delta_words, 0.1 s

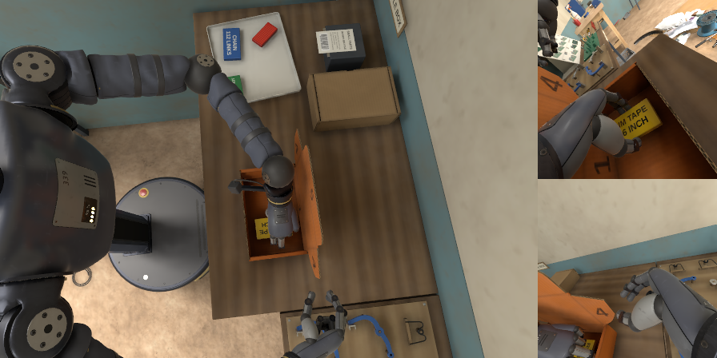R 117 719 -97, 4 57 82, 100 0 -5, 22, tips 15 28 124, 23 65 125, 6 65 125, -10 40 66, -21 39 60. L 21 865 71, 0 100 1, -12 -1 99, 52, tips 16 -16 125, 23 -83 126, 6 -82 125, -10 -40 61, -21 -40 55. Base. Camera 902, 0 97 23, 100 0 0

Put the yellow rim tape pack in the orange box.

R right 0 open 1t500500500i500500500m500500500r500500500l500500500 L up 40 open 3t499505500i501500500m500503500r500500499l500499499 B500500500
